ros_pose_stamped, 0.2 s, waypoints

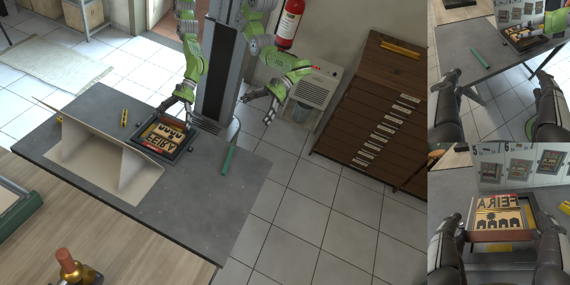R 695 110 74, 80 3 -60, -1 -100 -7, 126, tips 18 -74 147, 18 74 147, -18 69 148, -18 -70 148. L 504 394 138, 69 -40 -60, -50 -87 0, 126, tips 18 74 147, 18 -74 147, -18 -76 146, -18 76 146. Base. Camera 1519 562 1007, -64 -20 -74, -44 89 14
right_pose: {position: {x: 0.6948, y: 0.1102, z: 0.0744}, orientation: {x: -0.893, y: 0.022, z: -0.448, w: 0.028}}
right_gripper: {position: 0.1261}
right_thumb: {thumb_x: 0.0184, thumb_y: -0.0736, thumb_z: 0.1469}
right_index: {index_x: 0.0184, index_y: 0.0743, index_z: 0.1468}
right_middle: {middle_x: -0.0184, middle_y: 0.0685, middle_z: 0.1478}
right_ring: {ring_x: -0.0184, ring_y: -0.0695, ring_z: 0.1482}
left_pose: {position: {x: 0.5044, y: 0.3944, z: 0.1375}, orientation: {x: 0.865, y: -0.231, z: 0.431, w: 0.116}}
left_gripper: {position: 0.1261}
left_thumb: {thumb_x: 0.0184, thumb_y: 0.0744, thumb_z: 0.1471}
left_index: {index_x: 0.0184, index_y: -0.0741, index_z: 0.1468}
left_middle: {middle_x: -0.0184, middle_y: -0.0756, middle_z: 0.1462}
left_ring: {ring_x: -0.0184, ring_y: 0.0761, ring_z: 0.1460}
base: {forward: 0.0000, left: 0.0000, turn_left: 0.000}

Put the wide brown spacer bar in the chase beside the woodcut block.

right_pose: {position: {x: 0.6948, y: 0.1106, z: 0.0539}, orientation: {x: -0.893, y: 0.022, z: -0.449, w: 0.029}}
right_thumb: {thumb_x: 0.0184, thumb_y: -0.0728, thumb_z: 0.1467}
right_middle: {middle_x: -0.0184, middle_y: 0.0443, middle_z: 0.1523}
right_ring: {ring_x: -0.0184, ring_y: -0.0458, ring_z: 0.1532}
left_pose: {position: {x: 0.5043, y: 0.3942, z: 0.1377}, orientation: {x: 0.864, y: -0.231, z: 0.431, w: 0.115}}
left_thumb: {thumb_x: 0.0184, thumb_y: 0.0743, thumb_z: 0.1471}
left_index: {index_x: 0.0184, index_y: -0.0735, index_z: 0.1470}
left_middle: {middle_x: -0.0184, middle_y: -0.0752, middle_z: 0.1463}
left_ring: {ring_x: -0.0184, ring_y: 0.0770, ring_z: 0.1458}
base: {forward: 0.0002, left: 0.0001, turn_left: 0.000}
